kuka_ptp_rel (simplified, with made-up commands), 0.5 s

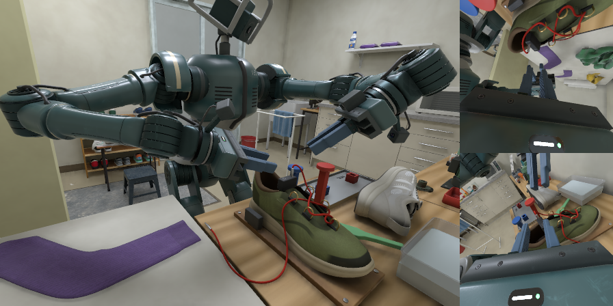R joints 48 74 -57 117 -40 37 -56, 425 -149 976, 25 92 -29, 92 -32 -21, 28. L joints 90 4 -78 48 -50 95 98, 485 -76 1016, -50 -55 -67, 74 -67 0, 16. Torso joints 336. Base. Camera 722 -453 1129, -77 55 -31, 57 82 5

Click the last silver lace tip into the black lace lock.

R: PTP_REL {A1 11.71, A2 6.89, A3 -6.01, A4 8.76, A5 -24.28, A6 1.67, A7 40.02}
